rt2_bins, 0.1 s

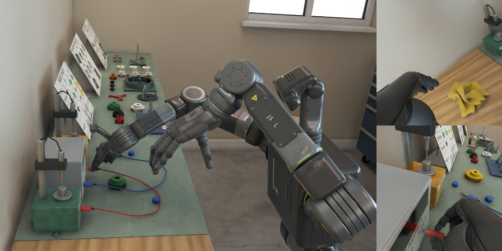R 665 -354 902, 49 -2 -87, -3 -100 0, 2, tips 14 35 124, 16 60 125, 7 45 62, -10 43 56, -22 42 51. L 450 245 1229, 0 0 -100, -100 0 0, 96, tips 15 12 123, 21 -106 124, 4 -106 125, -13 -107 122, -28 -104 102. Base. Camera 597 1061 1663, -17 -91 -38, -99 15 8

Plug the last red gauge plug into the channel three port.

0 124 128 127 129 126 130 242 128 127 128 128 128 128 128 128 128 128 128 128 128 128 128 128 128 128 128 128 128 0 128 128 128 128 128 128 128 128 128 128 128 128 128 128 128 128 128 128
